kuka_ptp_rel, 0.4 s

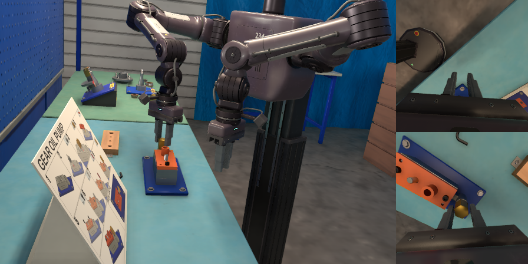R joints 99 27 -109 111 -73 1 165, 406 -74 931, 0 0 -100, 15 -99 0, 35. L joints 118 48 -127 118 -68 8 -100, 422 219 962, 0 0 -100, 97 26 0, 22. Torso joints 763. Base. Camera 1094 874 1343, -63 -72 -30, -77 63 11

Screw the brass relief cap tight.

R: PTP_REL {A1 0.18, A2 -0.26, A3 -0.28, A4 -0.08, A5 0.23, A6 0.12, A7 -2.12}
R: GRIP(42.5)
L: PTP_REL {A1 -0.01, A2 0.01, A3 -0.02, A4 -0.05, A5 0.01, A6 0.02, A7 -0.06}
